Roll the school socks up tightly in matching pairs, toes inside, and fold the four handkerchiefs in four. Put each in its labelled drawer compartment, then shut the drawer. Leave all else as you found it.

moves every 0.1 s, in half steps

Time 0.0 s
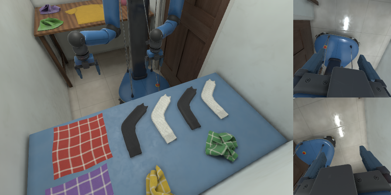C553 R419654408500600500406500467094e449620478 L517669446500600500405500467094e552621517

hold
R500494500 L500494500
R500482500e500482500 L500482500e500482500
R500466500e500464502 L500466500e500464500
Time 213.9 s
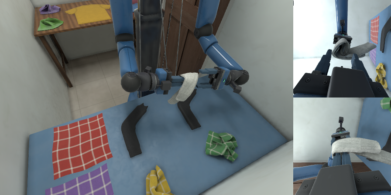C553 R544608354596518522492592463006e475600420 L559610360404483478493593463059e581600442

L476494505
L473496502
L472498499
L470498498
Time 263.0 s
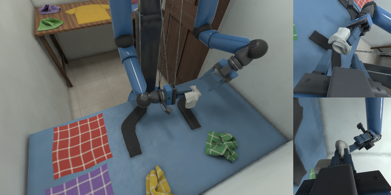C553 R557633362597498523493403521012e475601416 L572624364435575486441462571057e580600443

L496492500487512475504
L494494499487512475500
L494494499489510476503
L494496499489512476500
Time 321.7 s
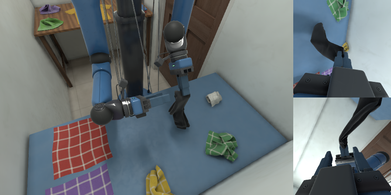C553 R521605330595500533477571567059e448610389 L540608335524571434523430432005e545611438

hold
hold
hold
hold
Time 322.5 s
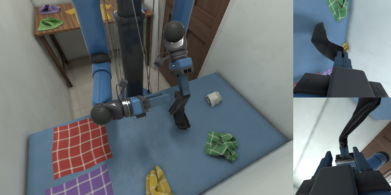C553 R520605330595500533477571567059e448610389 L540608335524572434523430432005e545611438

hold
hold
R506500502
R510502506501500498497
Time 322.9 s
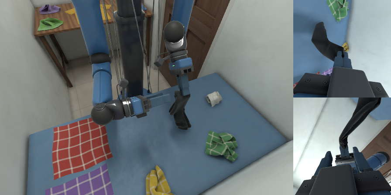C553 R521605331595500533477571567059e448610389 L540608335524572434523430432005e545611438

R516504508
R520506510502500501500
R524504511
R525504512502500501496
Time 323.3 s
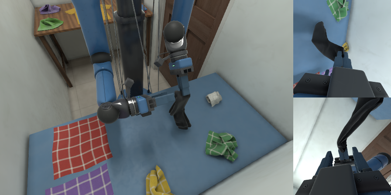C553 R526606333594499533477570568052e449610390 L540608335524572434523430432005e545611438

R529502513
R532500517
R533498515
R529498513500500500487
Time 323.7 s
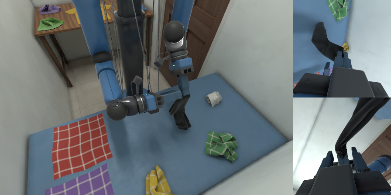C553 R532606336594499533477570568052e449610391 L540608335524572434523430432005e545611438

R519498507
R507500503500500500482
R501500496
R502502494501500498490
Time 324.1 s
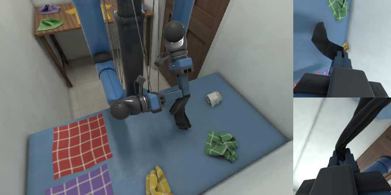C553 R535606336594499533477570568015e450610391 L540608335524571434523430432005e545611438

R502502494501500498490
R502500494500500500493
hold
hold
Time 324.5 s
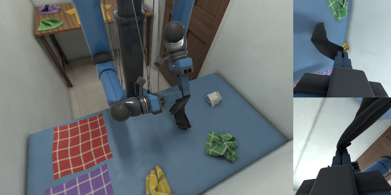C553 R535607335594499533477570568007e450610390 L540608335524572434523430432005e545611437

hold
hold
hold
R501498498
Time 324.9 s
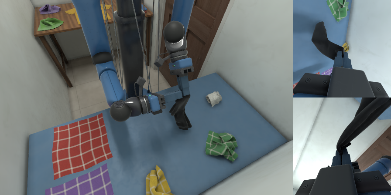C553 R535607335594499533477570568007e450610390 L540608335524571434523430432005e545611437

hold
hold
hold
hold
hold
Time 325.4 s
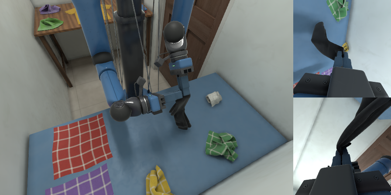C553 R535607335594499533477570568007e450610390 L540608335524571434523430432005e545611437

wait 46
L499498502500500500515
hold
hold
hold
hold
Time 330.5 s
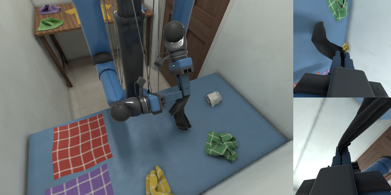C553 R535606335594499533477570568007e450610390 L540608335524571434523430432013e545611437

hold
hold
hold
hold
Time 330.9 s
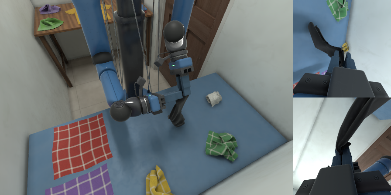C553 R535607335594499533477570568007e450610390 L540608335524571434523430432020e545611437

hold
hold
hold
hold
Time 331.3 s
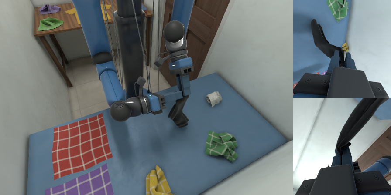C553 R535607335594499533477570568007e450610390 L540608335524571434523430432020e545611437

hold
hold
L506496507
L514490514500502500504
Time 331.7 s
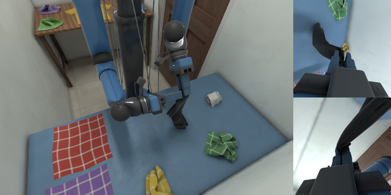C553 R535607335594499533477570568007e450610390 L541608336524571434523430432020e545611438

R500500500496500499500 L522488521499502502500
R499500502492500499500 L526488523497502503506
R499500502482500497500 L523494519493508506500
R499500502471498493500 L518498514492514510508
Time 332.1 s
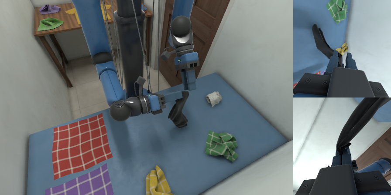C553 R535607335594500533478573565007e450610390 L545606340521571432523429433024e547611444

R500500500466498493500 L517498511492516510500
R500500500466500493500 L517498511489516511500
R499500502465498491500 L513500509489516511500
R499500502464498493500 L512498509489514511504
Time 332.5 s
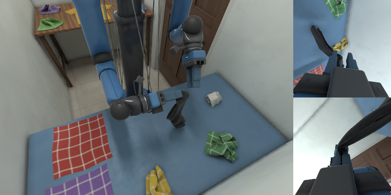C553 R535607335594504534482590540007e450610390 L549605342504566425520426436028e546610453

R500500500466500493500 L510498508489514511500
R499500502466498493500 L508500507491516512500
R497498501464498493500 L507500505491516512500
R498500499465498491500 L506500502489516511503
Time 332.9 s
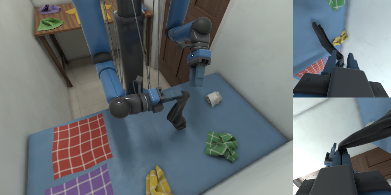C553 R535607336594508533487598514007e450610390 L551605344490560421520423439032e542609458

R500500500467498492500 L504498501490514509500
R499500502467496492500 L503498503492512510500
R499500502465494491500 L501502503493512508500
R497500501465494491500 L502502501493512508500
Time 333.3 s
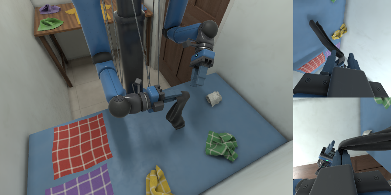C553 R535607336594510534494599487007e450610390 L552605344477554419519421442035e539609459

R497500501467494492500 L504502501493512508500
R499500502467496492500 L504502501493512508503
R499498502465496491500 L502502501492512510500
R499500502467494492500 L502502501492512510504
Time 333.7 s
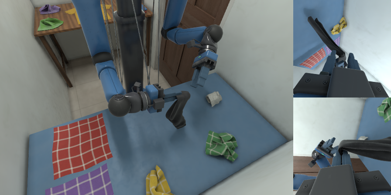C553 R535607336593513534501592461007e450610390 L553606344466547418520419445035e537609457

R500500500467494492500 L502502501493512508500
R500500500466494489500 L501502498493512508500
R497500501466494489500 L500504500493512508500
R497500501467494492500 L502504501493512508500
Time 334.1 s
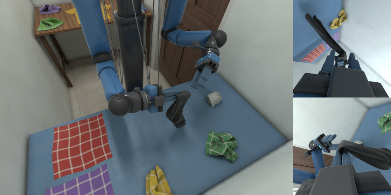C553 R534607336593515534510579439007e451609389 L553606344456540420520417448039e537609455

R499500502467496492500 L500504500492512510500
R499500502467496492500 L500504500492512510504
R499500502467494492500 L500502500493512508500
R500500500465494491500 L500502500493512508500
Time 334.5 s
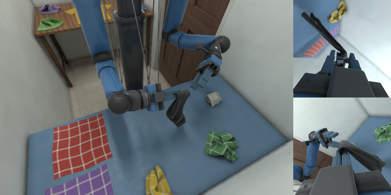C553 R534607336592519534517559421007e451610390 L553607344446531422521415451039e538610451

R500500500465494491500 L500504500495512509500
R497500501467494492500 L500504500495512509500
R497500501468494490500 L498502499492512510500
R500500500468494490500 L496502500492514510500
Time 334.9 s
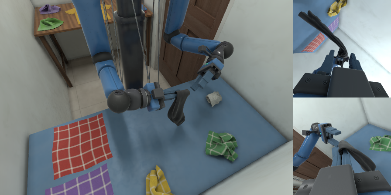C553 R534607336592521533524535410007e450610390 L553608344437523426523414454043e540610448

R500500500468494490495 L498502499493512508500
R499500502466492489500 L498502499493512508503
R499500502466492489500 L498504499493512508500
R499498502468492490500 L498502499493512508504
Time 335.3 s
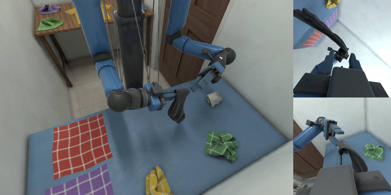C553 R534608336592522532531508405007e450610390 L552609344429515432524413457046e543611445

R499498502468492488500 L496502500492512510500
R498500499468492488500 L496502499492512510500
R498500499468492490500 L498504499493512508500
R500500500466492489500 L498504499493514508500
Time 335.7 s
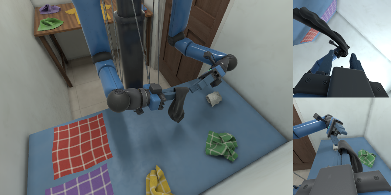C553 R534608337592522533536486408005e450610390 L552609344423506437526412459047e546611441

R499500502466492489500 L498502499493514508500
R499500502468492490500 L496502499493512508503
R499500502468492490500 L496502499492512510500
R499500502466492487500 L496504499492512510504
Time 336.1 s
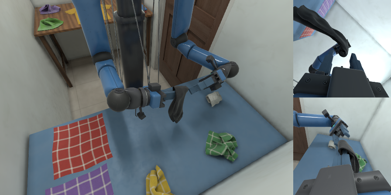C553 R533608337592523532540457419005e450610390 L551610344416496446528412462047e549611437

R498500499466492487500 L496504499493512508500
R498500499468492490500 L496504499493512508505
R499500502468492490500 L496502499493512508500
R499500502466492489500 L496502499493512508500
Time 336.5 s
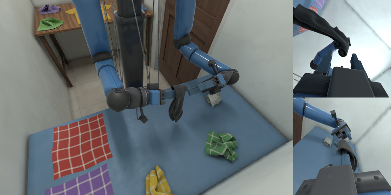C553 R533608337592523532540437433005e450610391 L550611343412488454530412464052e553610432

R500500500466492489500 L497504497493512508500
R500500500468492490500 L496504499493512508500
R499500502470492489500 L496502499493512508500
R497500501474492490500 L494502498493510508500
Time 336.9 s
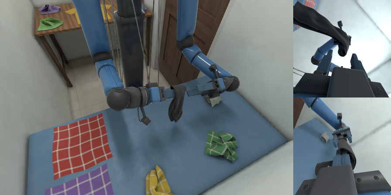C553 R533608337592524532537419454005e450610391 L550612343409480463533412466052e556609427

R498500499479494494500 L496502499495508507500
R500498500484496496500 L498502499
R499498502493498497500 L498500499497502501500
hold
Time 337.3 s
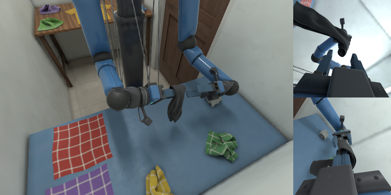C553 R533608337591525532535412468005e450610391 L549612342408475468535412468052e558608425

R500500500
hold
hold
hold
hold
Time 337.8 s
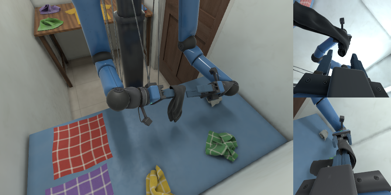C553 R533608337591525532535412468005e450610391 L549612342408475468535412468052e558608425

R500498500498500499500
hold
hold
R499500502
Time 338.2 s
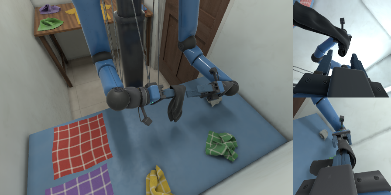C553 R533608337592525532535412468005e450610391 L549612342408475468535412468052e558608425

hold
hold
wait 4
L496496500
L489492500
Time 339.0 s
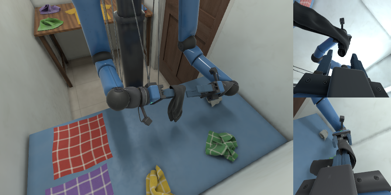C553 R533608337592525532535412468005e450610391 L549612342408475468535412468052e557609425

L481488499503500499500
L475486497503500499496
L472486496
L468486494500500500494
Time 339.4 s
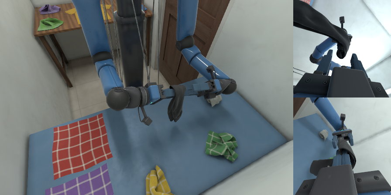C553 R533608337592525532535412468005e450610391 L543609342408476468534412467052e555609427

L463486490
L461486489500500500496
L467490492
L477494493
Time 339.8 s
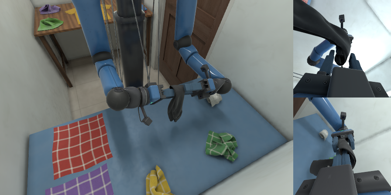C553 R533608337592525532535412468005e450610391 L535606340408476468534412467042e553610429

L489496496
hold
hold
L500500500500500500481
hold
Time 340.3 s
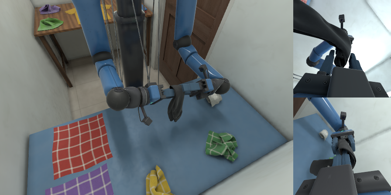C553 R533608337592525532535412468005e450610391 L534606339408476468534412467042e552610429

hold
hold
hold
L500500500500500500497
